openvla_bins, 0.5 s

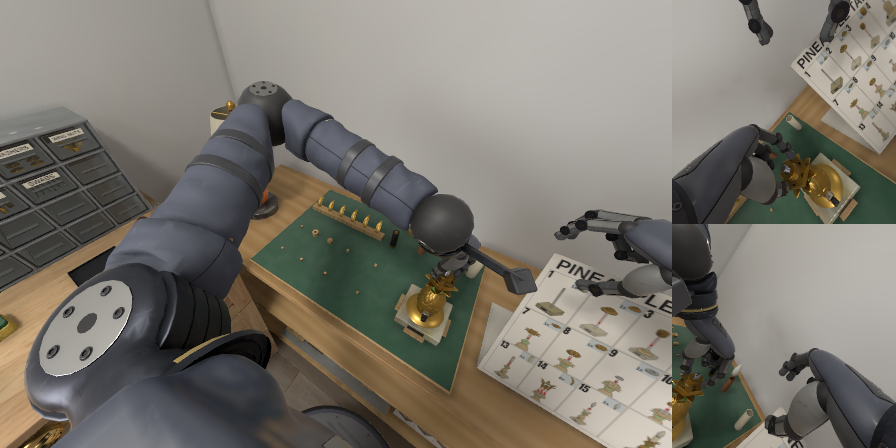R 360 51 351, -5 25 97, -8 -97 25, 59, tips 15 10 125, 24 83 125, 7 84 125, -10 40 66, -22 39 59. L 222 98 474, 0 70 71, -78 45 -44, 10, tips 1 -30 124, 29 -65 125, 7 -44 70, -10 -42 62, -21 -41 56. Base. Camera 612, 0 -70 -71

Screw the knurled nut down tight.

128 128 128 128 128 128 155 128 128 128 128 128 128 128 128 128 128 128 128 128 128 128 128 128 128 128 128 128 0 136 117 126 122 139 126 128 128 128 128 128 128 128 128 128 128 128 128
